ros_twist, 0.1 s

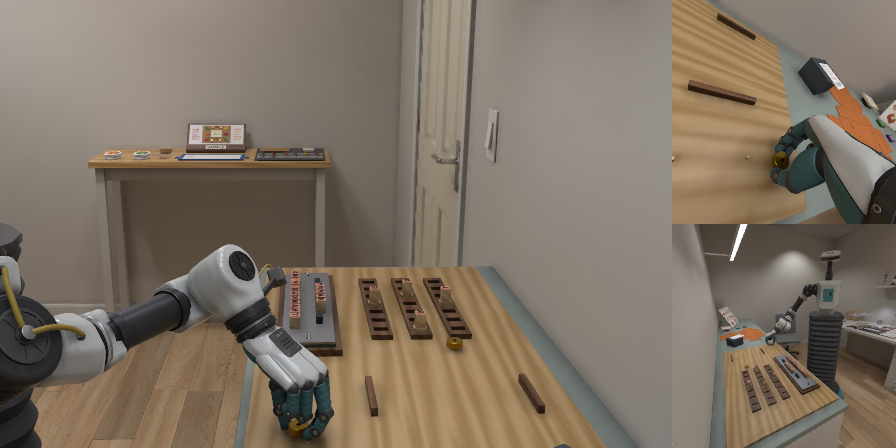R 298 -489 28, 0 0 -100, 17 -98 0, 23, tips 15 26 125, 24 63 126, 6 65 126, -10 41 66, -21 39 60. Base. Camera -386 -1061 546, 77 58 -26, 60 -80 1

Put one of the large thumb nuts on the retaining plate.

twist: {linear: {x: 0.000, y: 0.000, z: 0.000}, angular: {x: 0.00, y: 0.00, z: 0.00}}
gripper: {position: 0.008}
thumb: {thumb_x: 0.007, thumb_y: 0.070, thumb_z: -0.017}
index: {index_x: 0.002, index_y: -0.044, index_z: -0.017}
middle: {middle_x: 0.000, middle_y: 0.000, middle_z: -0.017}
ring: {ring_x: 0.001, ring_y: -0.001, ring_z: -0.010}
little: {little_x: -0.004, little_y: 0.000, little_z: -0.011}
cmd_vel: {linear: {x: 0.000, y: 0.000}, angular: {z: 0.00}}
